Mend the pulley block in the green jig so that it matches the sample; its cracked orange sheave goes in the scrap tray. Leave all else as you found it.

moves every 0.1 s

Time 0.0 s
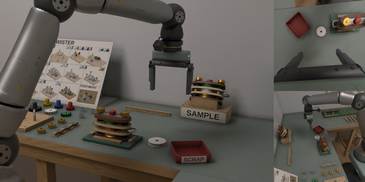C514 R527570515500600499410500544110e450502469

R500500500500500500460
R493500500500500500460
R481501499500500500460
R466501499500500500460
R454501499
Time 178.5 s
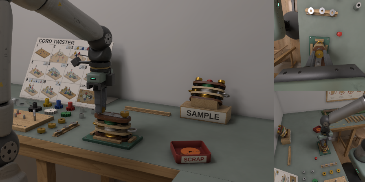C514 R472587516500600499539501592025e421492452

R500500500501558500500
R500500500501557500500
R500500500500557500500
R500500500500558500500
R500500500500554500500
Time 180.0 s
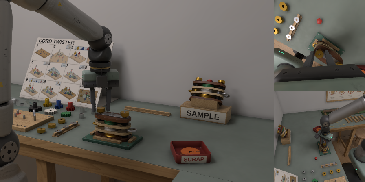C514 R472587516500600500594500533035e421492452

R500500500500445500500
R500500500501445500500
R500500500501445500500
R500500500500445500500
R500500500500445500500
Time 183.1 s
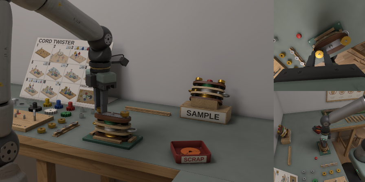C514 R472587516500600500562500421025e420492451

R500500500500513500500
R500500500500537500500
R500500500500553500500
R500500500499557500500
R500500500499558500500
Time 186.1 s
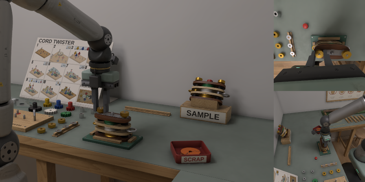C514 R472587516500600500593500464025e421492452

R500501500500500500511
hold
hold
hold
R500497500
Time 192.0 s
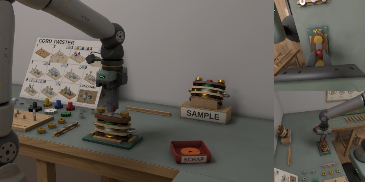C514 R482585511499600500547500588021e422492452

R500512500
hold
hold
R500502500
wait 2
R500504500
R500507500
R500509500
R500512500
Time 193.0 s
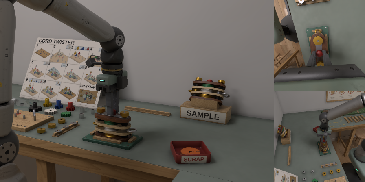C514 R482587511500600501547499588021e423492453

R500514500
R500515500499500500500
hold
hold
hold
R500509500
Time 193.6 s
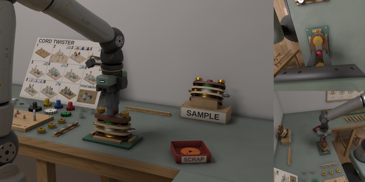C514 R482588511500600500547499588021e423492453

R500505500
R500501500
R500498500
hold
R500497500
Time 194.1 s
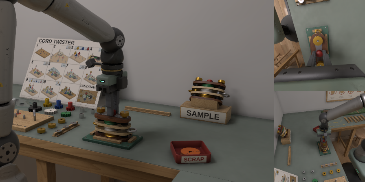C514 R482587511500600500547500588021e423492453

hold
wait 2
R500499500
R500501500500500500520
hold
hold
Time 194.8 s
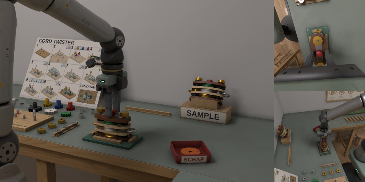C514 R482587511500600500547500588041e423492453

hold
R500499500
R500490500
R500480500
R499470499
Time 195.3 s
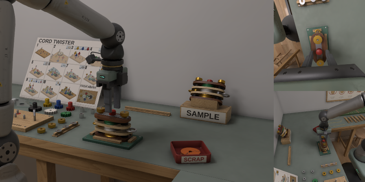C514 R482583511500600500547500588041e422492452

R499463500500500500540
R500459500500500500540
R500460500500500500540
R500468500500500500529
R500477500
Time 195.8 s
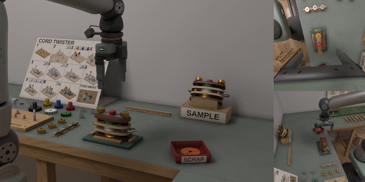C514 R482562511500600500547500588110e419491447

R500489500
R500497500
hold
hold
hold
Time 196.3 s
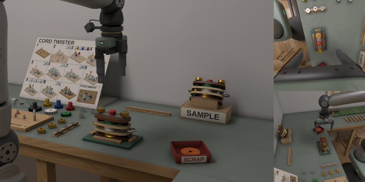C514 R482559511500600500547500588110e419491447

hold
hold
hold
hold
hold
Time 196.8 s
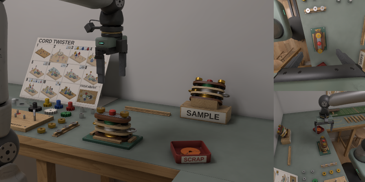C514 R482559511500600500547500588110e419491447

done
